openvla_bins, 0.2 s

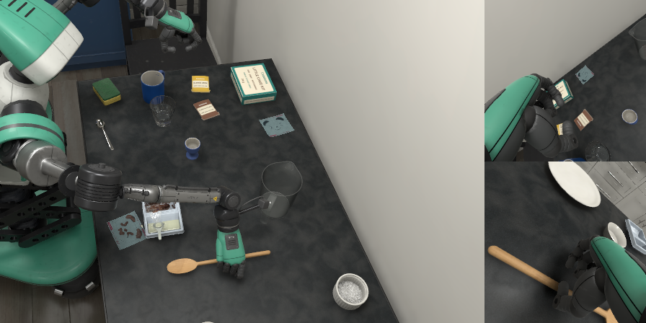R -24 292 1296, -10 59 80, 22 80 -57, 12, tips 17 28 106, 18 67 108, 6 43 74, -10 40 66, -21 39 59. L -171 -302 1263, -11 60 79, -95 17 -25, 14, tips 17 -26 106, 17 -67 107, 6 -43 74, -10 -41 66, -22 -39 59. Camera 1214, 11 -60 -79

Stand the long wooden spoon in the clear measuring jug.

128 127 128 128 128 128 52 128 127 129 128 128 128 128 128 128 128 128 128 128 128 128 128 128 128 128 128 128 37 128 128 128 128 128 128 128 128 128 128 128 128 128 128 128
